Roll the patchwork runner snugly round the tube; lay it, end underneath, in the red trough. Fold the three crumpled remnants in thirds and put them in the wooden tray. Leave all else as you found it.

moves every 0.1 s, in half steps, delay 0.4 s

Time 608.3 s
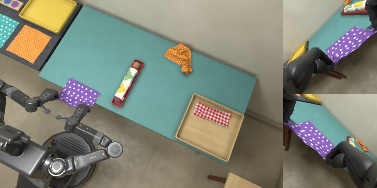C573 R399887338503599511529488595000t515539626i522552626m504548627r487547622l473549609e459850270 L351887362506599510446512417000t514460625i521449626m504451627r487453621l473452609e266862370

R515478535492500502500 L516478534493500505500
R518482539492500502500 L519482537493500505500
R519488540492500502500 L518488542493500505500
R519492540492500502500 L518492542494500503500
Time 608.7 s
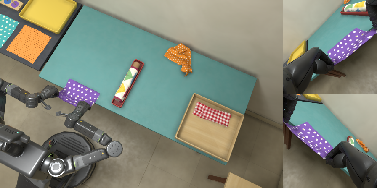C573 R401881341502600505529494596000t515539626i522552626m504548627r487547622l473549609e459846271 L353881365503600505446506416000t514460625i521449626m504451627r487453621l473452609e268858372

R519498540493500501500 L519498540494500503500
R517504541493500501500 L519504540494500503500
R518512539492500502500e491498520 L518510539493500505500
R516516538494500503500 L518516539493500505500
